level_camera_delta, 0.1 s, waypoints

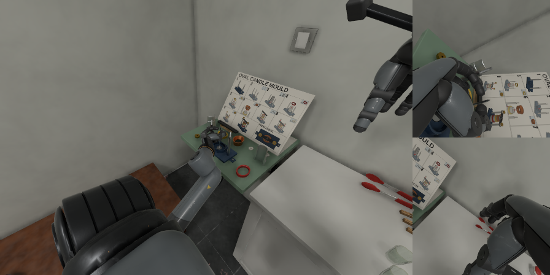R 304 149 254, 0 100 0, 77 0 64, 96, tips 17 -13 122, 29 106 124, 6 107 125, -18 107 121. L 66 422 570, 77 -3 64, 60 -32 -74, 5, tips 17 -31 107, 25 -62 109, 6 -44 71, -13 -40 64. Camera 542, 0 63 78, 100 0 0

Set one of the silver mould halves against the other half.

R500500500500499500500 L500500500500500500501t500501500i500499500m500500503r500500502
